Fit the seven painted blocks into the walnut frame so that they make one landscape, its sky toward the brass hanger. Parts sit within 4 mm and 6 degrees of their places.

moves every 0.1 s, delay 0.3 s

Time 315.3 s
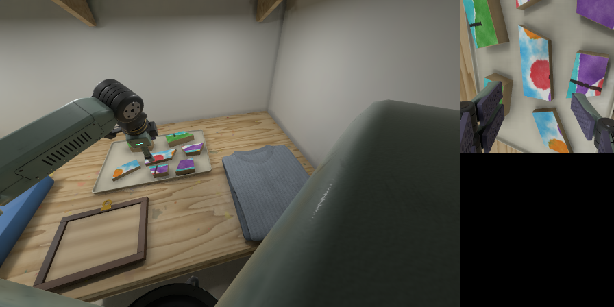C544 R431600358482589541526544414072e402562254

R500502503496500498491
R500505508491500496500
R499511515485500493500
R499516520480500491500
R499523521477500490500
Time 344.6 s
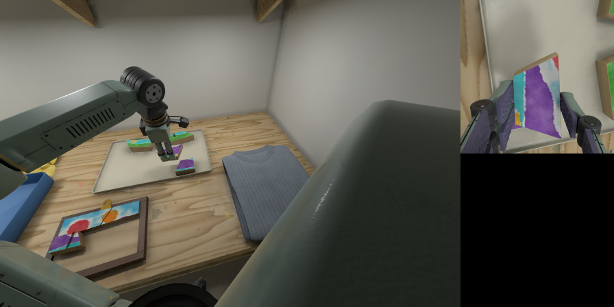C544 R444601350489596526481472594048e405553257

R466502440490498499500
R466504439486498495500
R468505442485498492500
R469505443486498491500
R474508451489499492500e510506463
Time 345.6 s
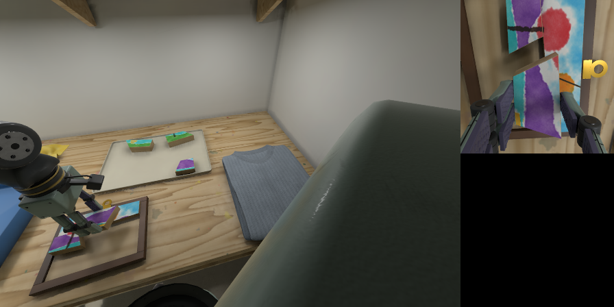C544 R414606295500600500475499597048e408560205

hold
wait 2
R500502500
R500504500500499500500
R500506500
R500506500
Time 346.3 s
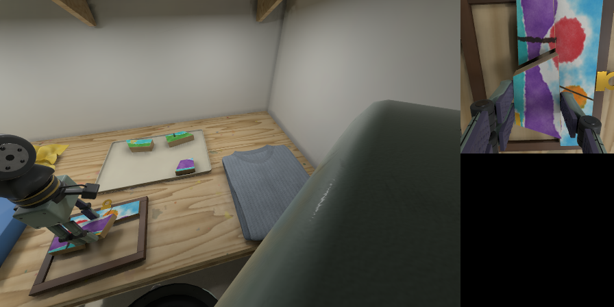C544 R413608293500600500474500597048e409561204

R499505500
R499504499
R499504499
R499505500
R499505501
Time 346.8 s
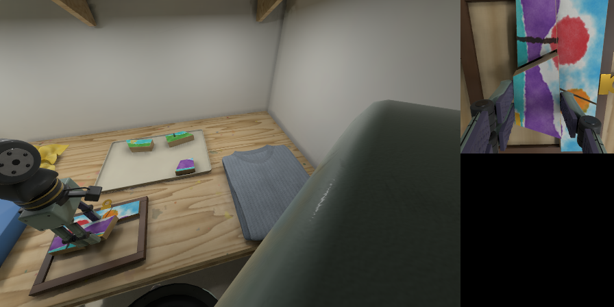C544 R413611293500600500474500596048e408562204

R500506501
R500506501
R499505501
R499505501
R500504501
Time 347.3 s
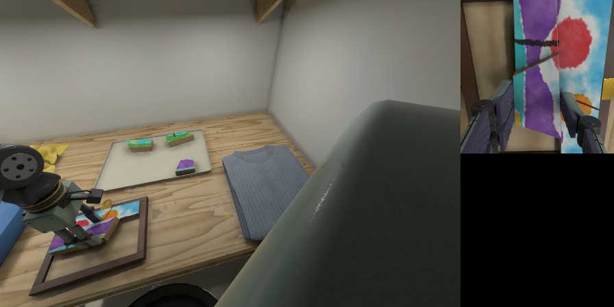C544 R412614293500600500474500596048e408564204

R500503501
hold
hold
R500501500500500500527
hold
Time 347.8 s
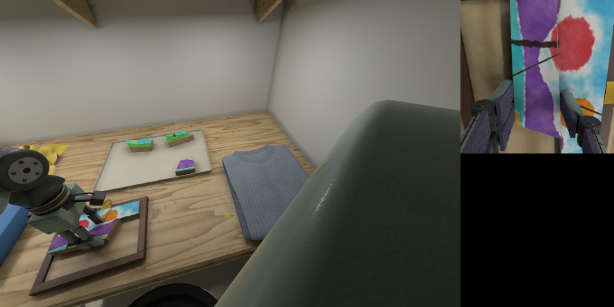C544 R412616294500600500474500596048e408565204

hold
hold
hold
hold
R500498500
R500492500
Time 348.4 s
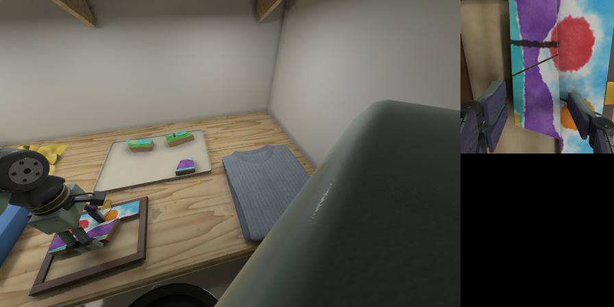C544 R412616294500600500474500596073e408565204

R501482501501500500500
R506468507502500501500
R514458515505500503500
R528463530510501507500
R540477542514501510500
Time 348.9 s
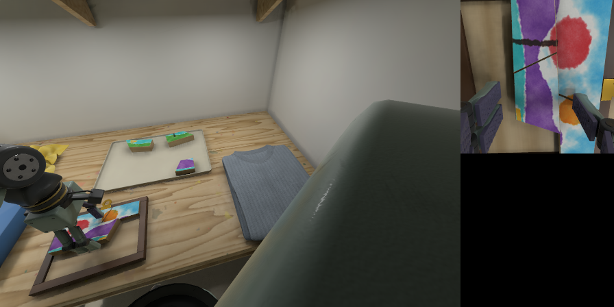C544 R413611294500600501474499596075e408561205

R546490548515501509500
R549496550514501506500
R549500549511502501500e489496552
R550502551509502498500e488503562
R550503551507502497500e493500564
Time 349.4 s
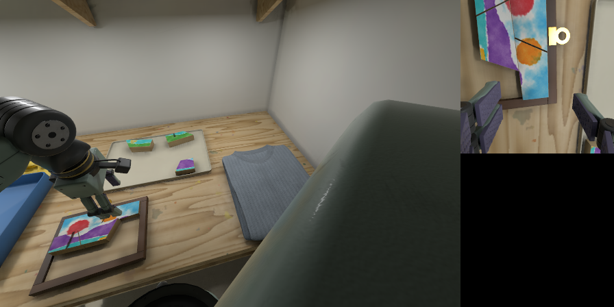C544 R430597313487597521476477594075e407551219

R548503547506502497500e497506565
R543502542507502498500e500509558
R535503536507501499500e504503545
R523502524505501500500
R515501514504501501500
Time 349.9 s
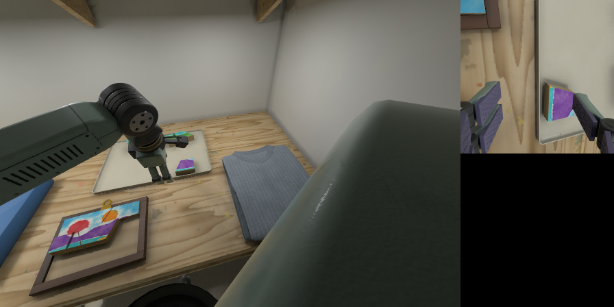C544 R456598338490594534478465591075e404552252

R507500507
hold
hold
hold
R498503503497500499491
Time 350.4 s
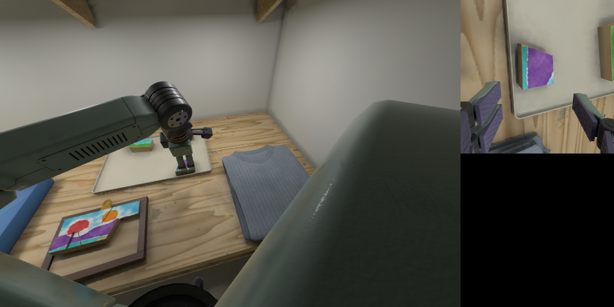C544 R466599348490591540480459589075e407550261

R496507506492500497500
R492513511485500496500
R489519515479500495500
R489525516478500495500
R490528514480500495500
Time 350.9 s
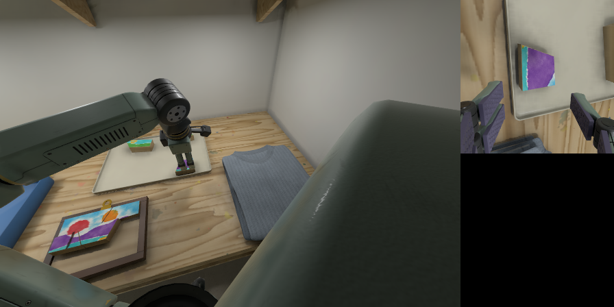C544 R464602350493595529478470593066e407552266

R493527509487500497500
R496524505494500499500
R499516501499500500500
R500510500
hold
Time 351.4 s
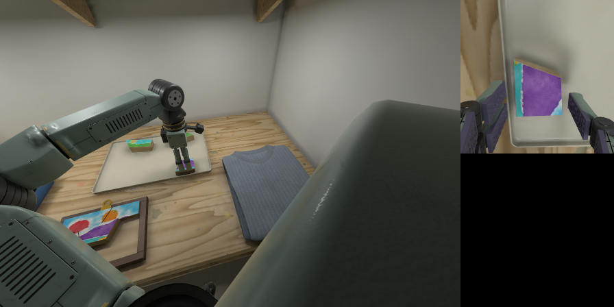C544 R460615356500600500478500597066e411559280

hold
R500500500
hold
R500500500500500500479
hold
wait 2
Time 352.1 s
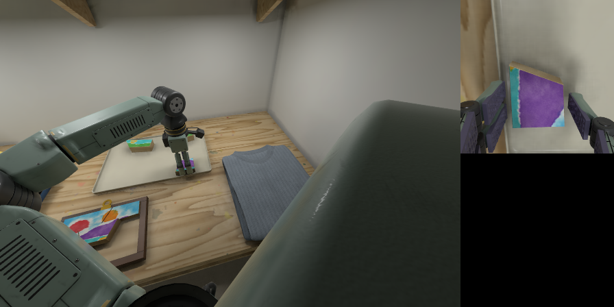C544 R460618356500600500478500597066e411560280

hold
hold
hold
hold
R500499500
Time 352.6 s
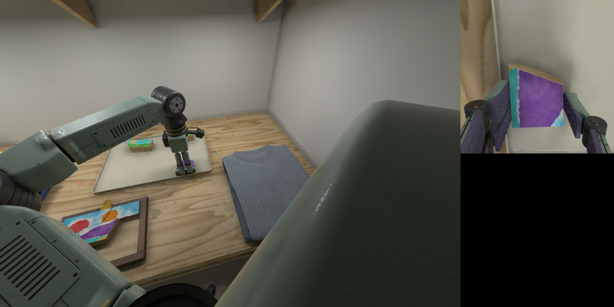C544 R460618356500600500478500597055e411560280

R500493500
R499484499
R495471491
R489463480501499500500
R481470463504499501500
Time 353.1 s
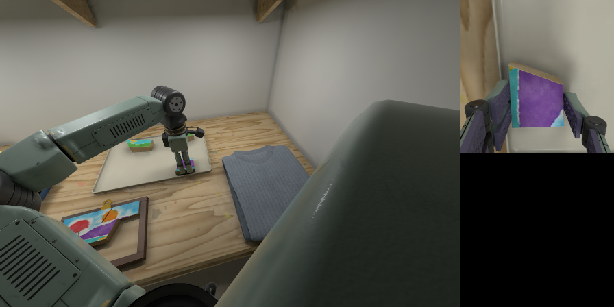C544 R460617356500600500478500597055e411559280

R474484451505499502500
R470494445504499502500
R470498443501499502500
R471501442
R470502441496499500500
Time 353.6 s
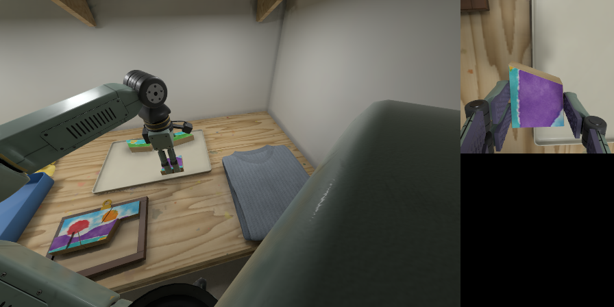C544 R450603339498600507476492597055e404554255

R472503444494499498500
R474504449494499497500
R478508458495499497500e509504453
R483512468e511499462
R491513481e507501477
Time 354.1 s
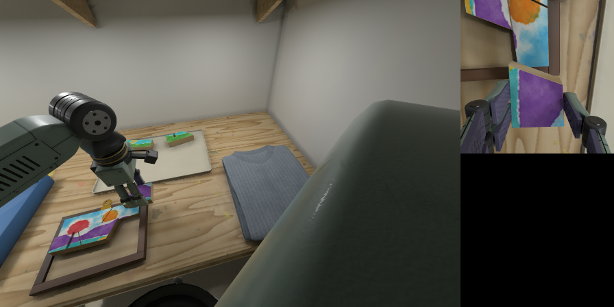C544 R435603310498600504475496597055e403560223

R496511491
R498506497499500500500
hold
hold
hold
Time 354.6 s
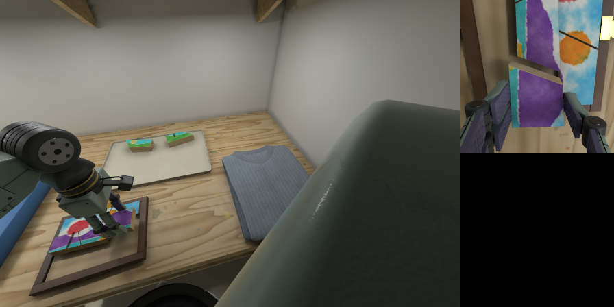C544 R429609298500600500474500597055e406561211

R500502501
R501504501
R501506501
R500506500501500500500
R499505500
R498503500
